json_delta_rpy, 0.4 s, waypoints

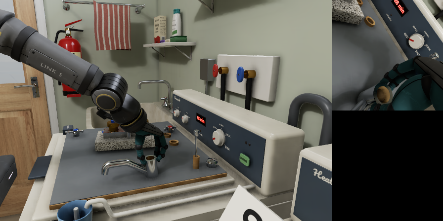R 553 -78 63, 0 0 -100, 94 33 0, 28, tips 13 18 104, 20 59 105, 6 59 105. Base. Camera 414 -615 335, 31 92 -25, 95 -32 0

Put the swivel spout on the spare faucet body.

{"arm": {"position": {"x": -0.7, "y": 0.3, "z": 10.6}, "grip": 0.14, "thumb": {"thumb_x": 3.0, "thumb_y": 31.3, "thumb_z": -11.9}, "index": {"index_x": -2.1, "index_y": -17.2, "index_z": -5.1}, "middle": {"middle_x": -1.0, "middle_y": -14.7, "middle_z": -5.7}}}
